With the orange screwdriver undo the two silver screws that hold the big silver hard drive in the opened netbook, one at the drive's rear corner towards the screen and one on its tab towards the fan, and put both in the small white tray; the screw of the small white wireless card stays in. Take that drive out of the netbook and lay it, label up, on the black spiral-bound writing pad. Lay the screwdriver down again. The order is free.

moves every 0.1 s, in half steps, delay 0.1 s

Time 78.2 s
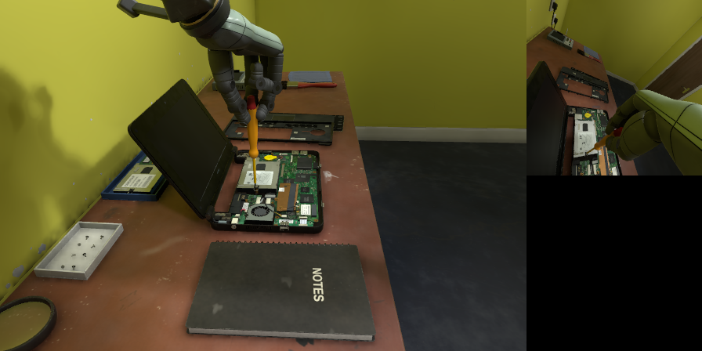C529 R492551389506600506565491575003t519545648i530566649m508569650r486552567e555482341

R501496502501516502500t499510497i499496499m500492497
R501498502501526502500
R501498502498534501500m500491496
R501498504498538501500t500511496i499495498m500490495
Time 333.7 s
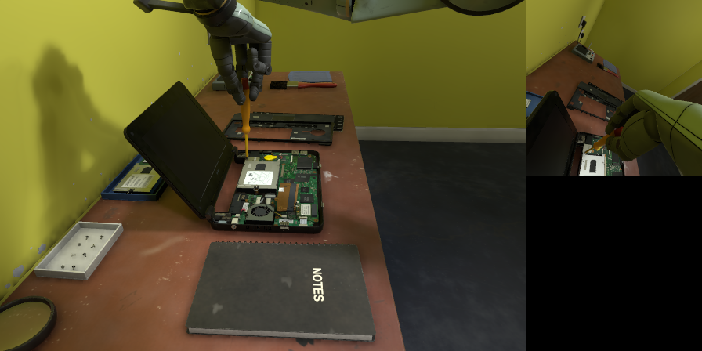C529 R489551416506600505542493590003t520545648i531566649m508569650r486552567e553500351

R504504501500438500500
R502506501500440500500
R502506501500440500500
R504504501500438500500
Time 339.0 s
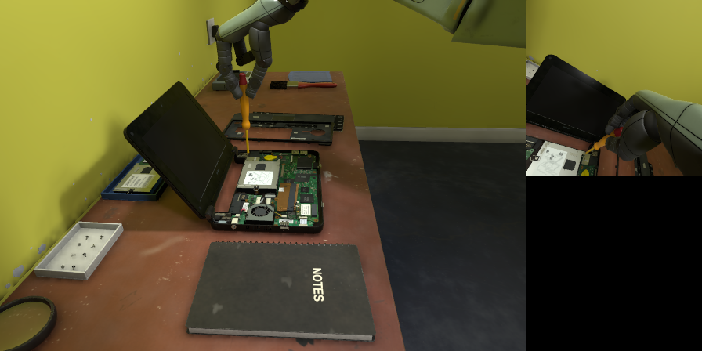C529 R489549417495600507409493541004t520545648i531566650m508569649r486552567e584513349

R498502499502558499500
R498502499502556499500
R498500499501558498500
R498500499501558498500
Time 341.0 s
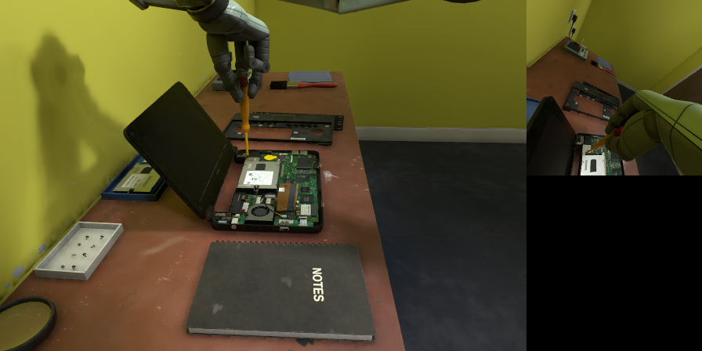C529 R488550416508600504554492584004t520545648i531566650m508569649r486552567e550497353

R499504502
R499504502
hold
hold
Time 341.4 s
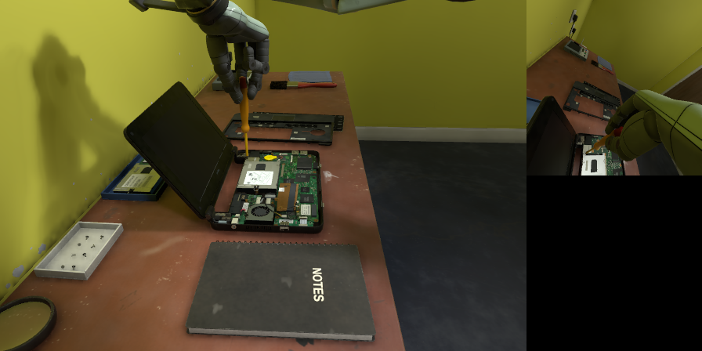C529 R488551417508600504554492584004t520545648i531566650m508569649r486552567e550497353

hold
hold
hold
R500498500
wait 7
R501500498
hold
R500500500
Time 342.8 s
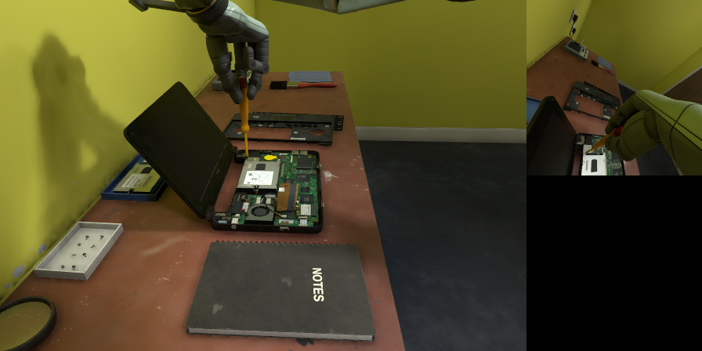C529 R488550416508600504554492584004t520545648i531566650m508569649r486552567e550497353

hold
hold
hold
R500500500
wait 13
R502498499
hold
hold
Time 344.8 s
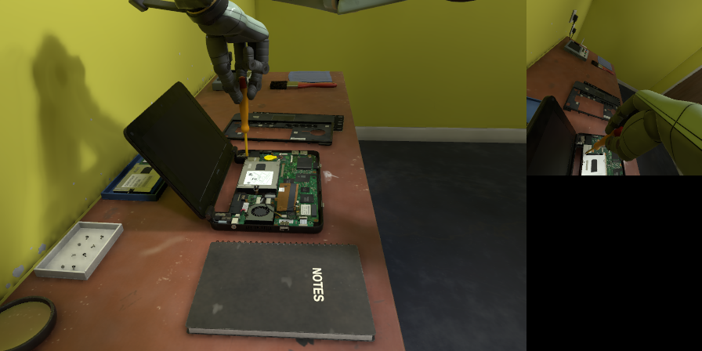C529 R488550417508600504554492584004t520545648i531566650m508569649r486552567e550497353

hold
hold
hold
hold
R500500500
hold
hold
R500500500
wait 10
R501500502
hold
R500500500
hold
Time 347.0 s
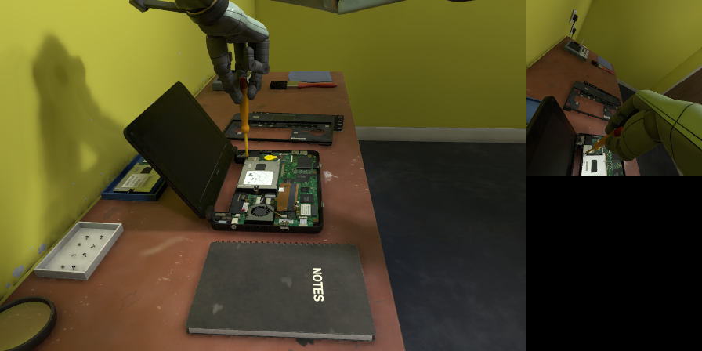C529 R488551417508600504554492584004t520545648i531566650m508569649r486552567e550497353

hold
hold
hold
hold
hold
hold
hold
hold
hold
hold
R500498500
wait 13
R500500500500502500500
hold
R500500500500502500500
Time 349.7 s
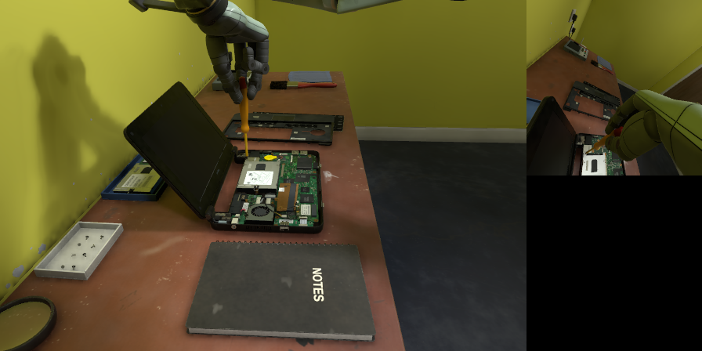C529 R488551417508600504555492583004t520545648i531566650m508569649r486552567e549497353

hold
hold
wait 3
R502500499500502500500
hold
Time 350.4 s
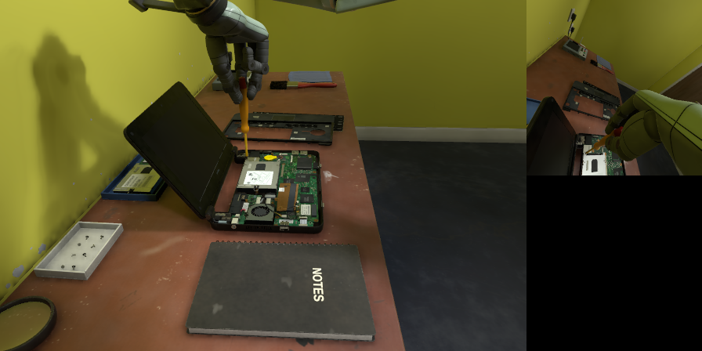C529 R488551417508600504556492583004t520545648i531566650m508569649r486552567e549497353

R500498500
hold
hold
hold
R500504500
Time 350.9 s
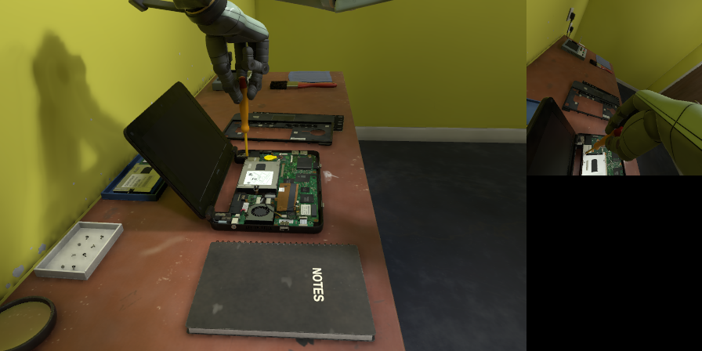C529 R488550417508600504556492582004t520545648i531566650m508569649r486552567e549496353

R500508500
hold
hold
hold
R501504498498488501500
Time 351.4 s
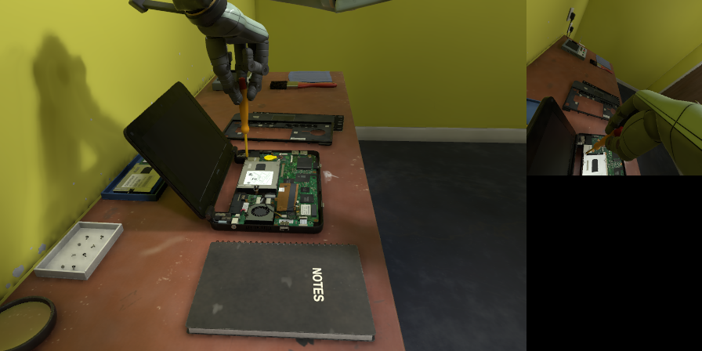C529 R487551417508600504556492582004t520545648i531566650m508569649r486552567e549496353

R501504498498472501500
R503506497500456500500
R503506497500442500500
R505506497500438500500
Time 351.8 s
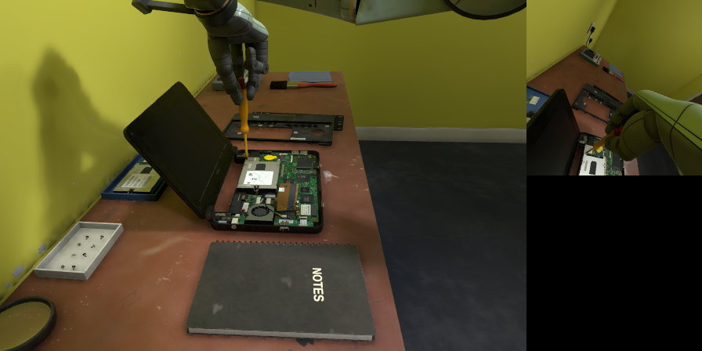C529 R487551416507600505534493594004t521545648i531566650m508569649r486552567e555501351

R503506497500436500500
R503506497500436500500
R505506497500436500500
R506506498501436502500
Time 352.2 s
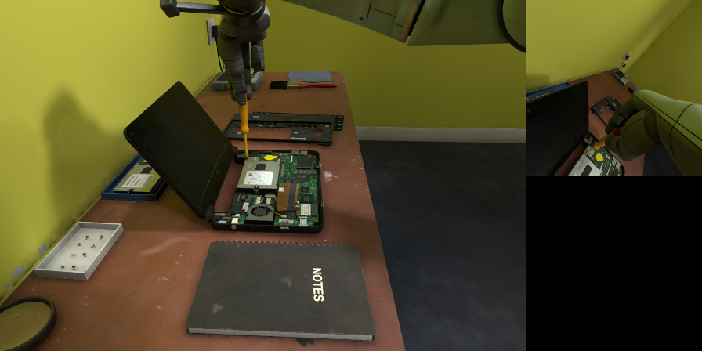C529 R488551416504600508487493599004t521545648i531566650m508569649r486552567e569509346

R506506498501436502500
R506506498500438500500
R504506501498440501500
R504506501498440501500
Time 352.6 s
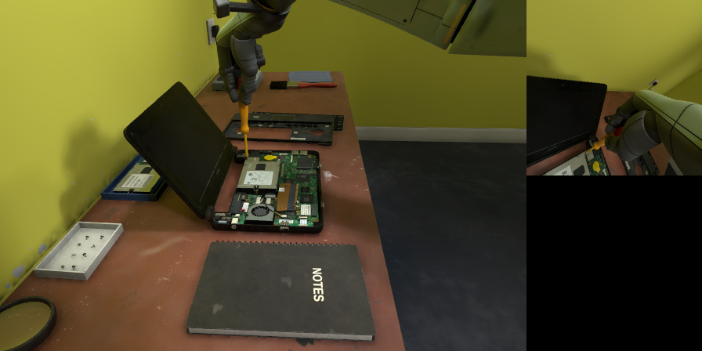C529 R488551416500600509443492582004t521545648i531566650m508569649r486552567e580513344

R504506501500442500500
R504506501500442500500t500515495i498492497m499490496
R504506501498442501500
R504506501498442501500
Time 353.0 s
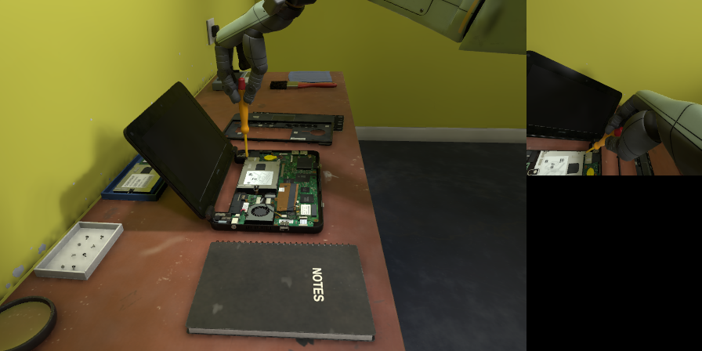C529 R489551416496600509413492549003t521545648i531566650m507569649r486552567e585514346

R504506501498440501500
R503506503498440501500
R503506503498438501500
R503506503498436499500
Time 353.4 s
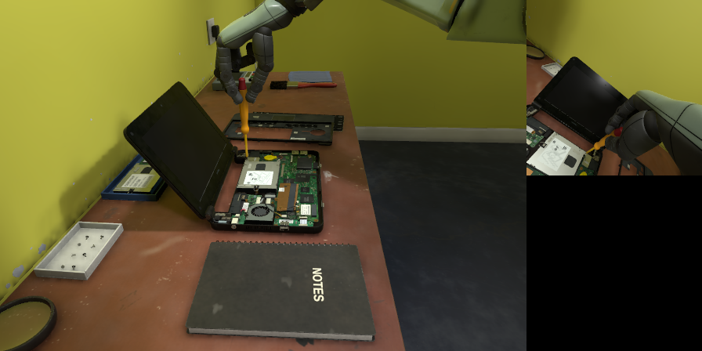C529 R489551416493600506401492507003t521545648i531566650m507568649r486552567e583512353

R503506503499436498500
R503506503499436498500
R503504503498436499500
R501506504498436499500
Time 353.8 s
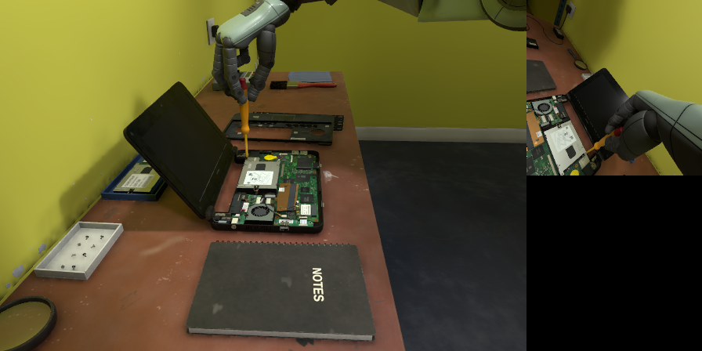C529 R490551416491600503409493460003t521545648i531566650m507568649r486552567e576506365

R501506504498436499500
R501504504499438498500
R501504504500438500500t499515495
R499504502499444498500
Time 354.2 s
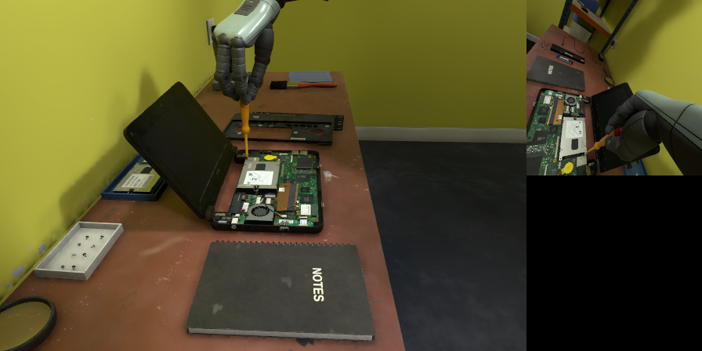C529 R490551417491600498437493423003t521545648i531566650m507568649r486552567e566496378

R498504501499456498500
R500504500499468498500
hold
hold
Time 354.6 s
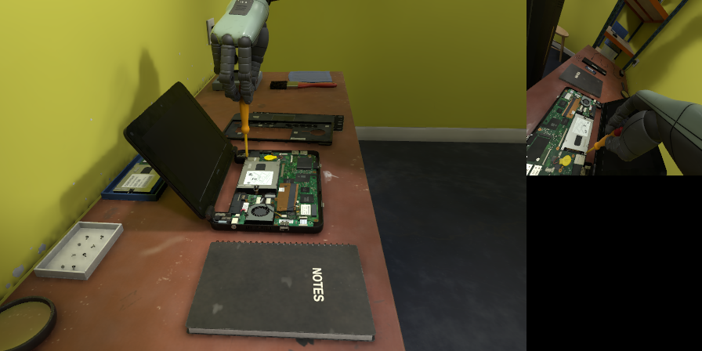C529 R489551417492600495462493408003t520545648i531566650m507568649r486552567e557485386

R502498499
R502494499
R500492500500504500500
R500492500500514500500
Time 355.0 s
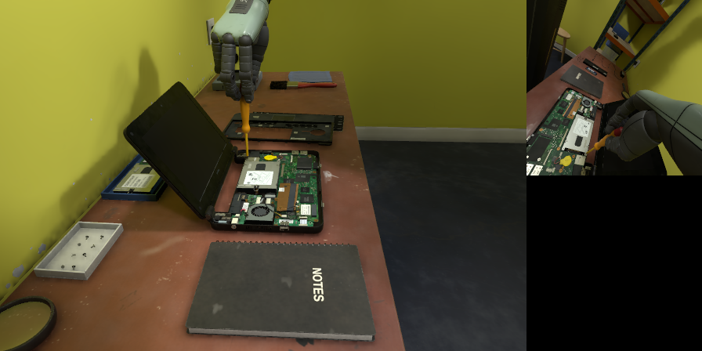C529 R490550417493600495462493408003t520545648i531566650m507568649r486552567e557484386

R502494499500526500500
R501496498500536500500
R501498498498548501500
R501500498498556501500
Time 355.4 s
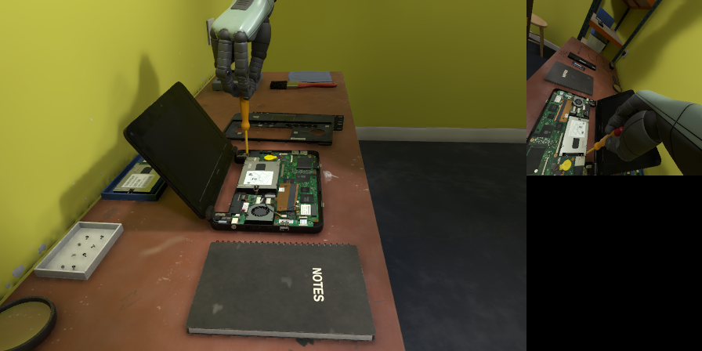C529 R490549417492600497442493419003t520545648i531566650m507568649r486552567e562491382

R501502498501558502500
R501500498501558502500
R501500496500558500500
R499502498500556500500
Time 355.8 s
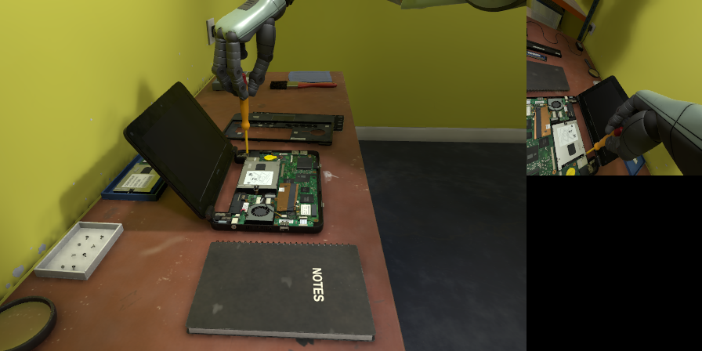C529 R490549417491600500413493452003t520545648i531566650m507568649r486552567e572502372

R499502498501556502500t498515495
R499500496501558502500
R499500496502558499500
R499500496502558499500
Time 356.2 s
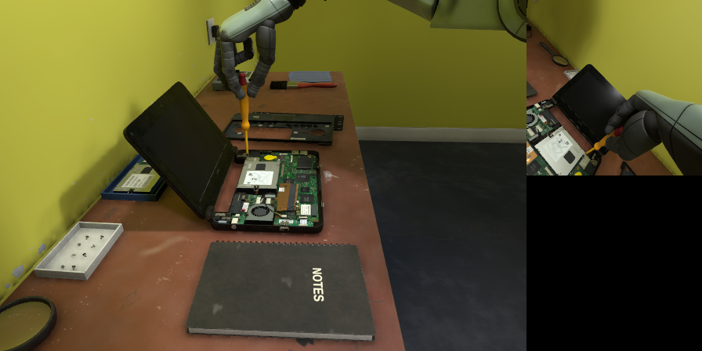C529 R490549417492600503400492494003t519545648i531566650m507569650r486552567e580509360

R497500497500558500500
R497502497502558499500
R497502497502558499500
R497502497502558499500
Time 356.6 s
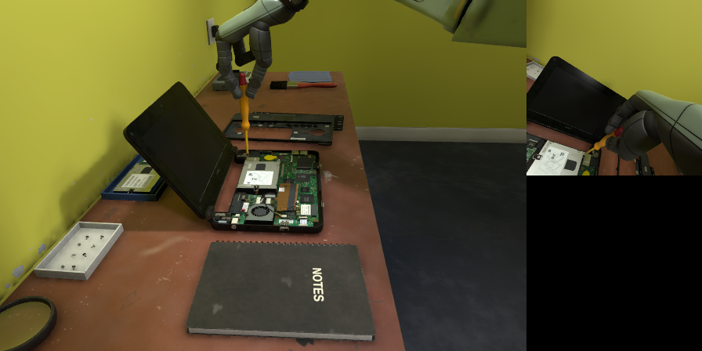C529 R489549416495600506408493538003t519545648i531566650m507569650r486552567e584513350

R498500499502558499500
R498500499502558499500
R496500499502558499500
R496502499501558498500
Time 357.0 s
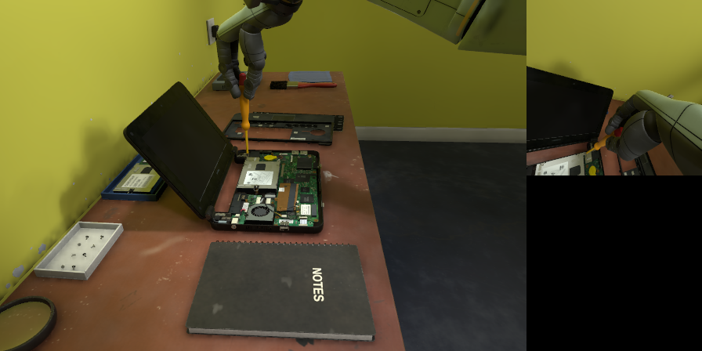C529 R489549416497600508433492574003t519545648i531565650m507569650r486552567e584514345

R496502499499558498500
R496500499499558498500
R496500501501558498500
R496500501501558498500t501515495i498492497
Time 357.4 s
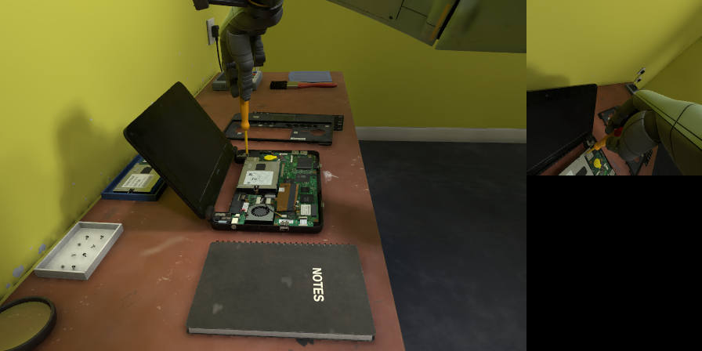C529 R488549416501600508472492596003t519545648i531565650m507569650r486552567e577512345

R496500499499558498500
R496500501499558498500
R498500501499558498500
R498500501499558498500
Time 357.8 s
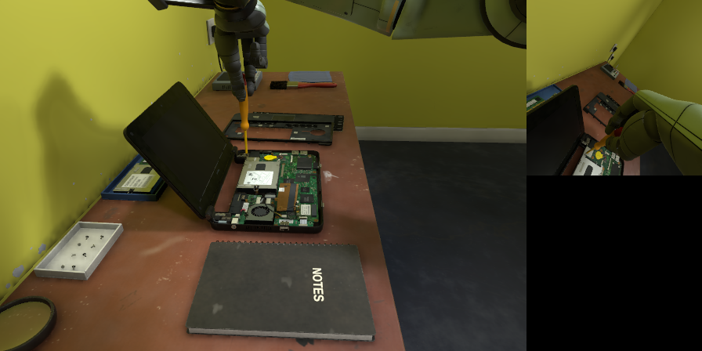C529 R488549416504600508516492598003t519545648i531565650m507569650r486552567e565507347

R498500501499552498500
R499502502498542499500
R499502502498530499500
R501502502499518498500
